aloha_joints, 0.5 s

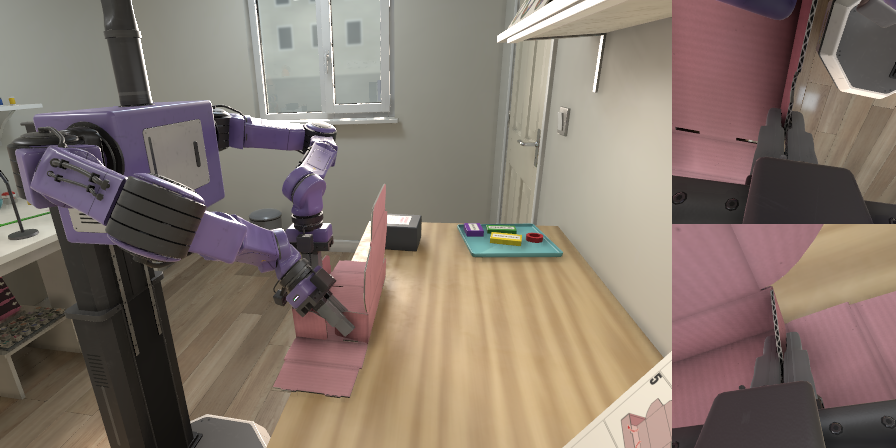R joints 86 28 59 116 -128 -96 148, 495 -92 855, 73 -12 -67, -16 -99 0, 7. L joints 80 33 82 116 -76 -98 26, 387 52 881, 4 0 -100, -100 -1 -4, 7. Torso joints 781. Base. Camera 658 -762 1305, -24 91 -33, 97 24 -5
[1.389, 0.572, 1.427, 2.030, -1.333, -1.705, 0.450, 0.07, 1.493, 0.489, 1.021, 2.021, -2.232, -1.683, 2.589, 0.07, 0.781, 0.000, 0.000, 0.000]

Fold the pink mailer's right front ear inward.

[1.439, 0.581, 1.439, 2.053, -1.270, -1.730, 0.465, 0.49, 1.482, 0.485, 1.013, 2.013, -2.249, -1.683, 2.602, 0.00, 0.780, 0.000, 0.000, 0.000]
